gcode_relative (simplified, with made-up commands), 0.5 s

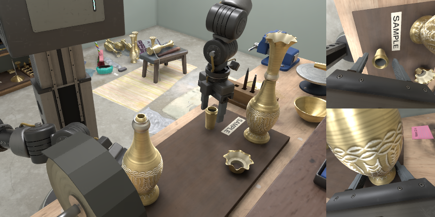R 560 -19 34, 73 51 -45, 58 -82 0, 76. L 449 299 77, 0 0 -100, 100 -7 0, 68. Camera 984 -256 596, -68 47 -56, 56 83 2

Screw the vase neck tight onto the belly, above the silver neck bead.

T1 G91 G1 X0.0 Y0.0 Z0.0 A0.0 B0.0 C0.0 S66.4
T2 G91 G1 X0.0 Y0.0 Z0.0 A0.0 B0.0 C0.0 S62.8
